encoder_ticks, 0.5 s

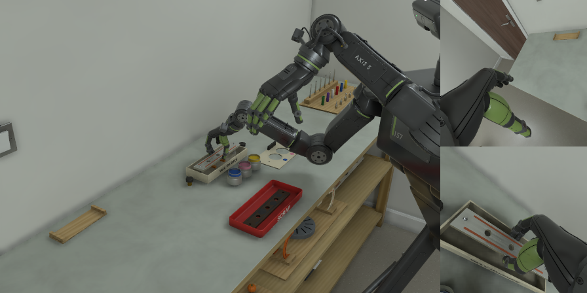R joints 20 23 26 91 -5 -85 24, 464 -559 51, 0 -2 -100, 58 -82 1, 39, tips 15 20 124, 24 73 125, 6 74 125, -10 43 56, -22 42 51. L joints 114 18 -75 81 76 -99 60, 534 44 450, 0 0 -100, -100 0 0, 96, tips 15 12 123, 21 -106 124, 4 -106 125, -13 -107 122, -28 -104 102. Torso joints 450. Base. Camera 965 909 885, -29 -84 -46, -95 33 0
2273,2313,2345,3082,1992,1084,2319,39,15,20,124,24,73,125,6,74,125,-10,43,56,-22,42,51,3344,2258,1198,2966,2910,926,2725,96,15,12,123,21,-106,124,4,-106,125,-13,-107,122,-28,-104,102,450,0,0,2048

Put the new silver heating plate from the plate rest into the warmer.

2268,2309,2345,3074,1990,1099,2322,24,16,36,120,23,64,124,6,66,123,-10,42,56,-21,42,51,3344,2258,1198,2967,2910,926,2725,96,15,12,123,21,-106,124,4,-106,125,-13,-107,122,-28,-104,102,450,0,0,2048
